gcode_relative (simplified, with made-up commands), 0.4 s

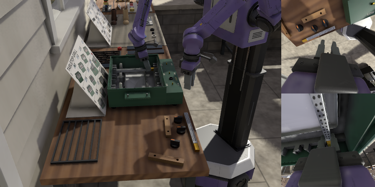R 461 -194 74, -27 12 -96, -39 -92 0, 20. L 490 246 197, 0 0 -100, -84 -54 0, 25. Base. Camera 1127 1092 814, -36 -76 -53, -90 44 -2

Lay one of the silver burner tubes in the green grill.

T1 G91 G1 X-0.1 Y0.0 Z-0.5 A0.0 B0.0 C0.0 S31.6
T2 G91 G1 X13.6 Y36.6 Z-22.3 A0.0 B0.0 C-11.5 S36.0
